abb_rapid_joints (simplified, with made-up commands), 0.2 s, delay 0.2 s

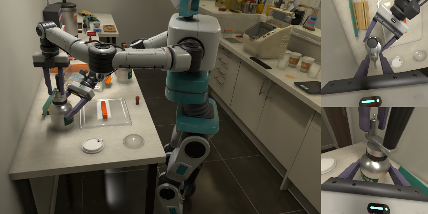R joints 62 5 -88 62 -105 14 -10, 598 194 874, 42 79 -45, 88 -48 0, 99. L joints 92 28 -86 63 -91 96 -40, 590 219 996, 0 0 -100, -97 -26 0, 38. Torso joints 388. Base. Camera 73 1150 1521, 6 -86 -50, -99 -11 7
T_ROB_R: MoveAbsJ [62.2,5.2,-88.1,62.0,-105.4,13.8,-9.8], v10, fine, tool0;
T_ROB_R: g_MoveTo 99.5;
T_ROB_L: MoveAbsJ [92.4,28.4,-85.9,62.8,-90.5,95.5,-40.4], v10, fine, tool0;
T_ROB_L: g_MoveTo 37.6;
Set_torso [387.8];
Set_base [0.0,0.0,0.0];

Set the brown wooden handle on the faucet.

T_ROB_R: MoveAbsJ [62.2,5.2,-88.1,62.0,-105.6,13.9,-9.6], v10, fine, tool0;
T_ROB_R: g_MoveTo 89.5;
T_ROB_L: MoveAbsJ [92.8,28.3,-85.8,62.5,-90.3,96.1,-40.5], v10, fine, tool0;
T_ROB_L: g_MoveTo 43.9;
Set_base [-0.2,0.0,0.0];
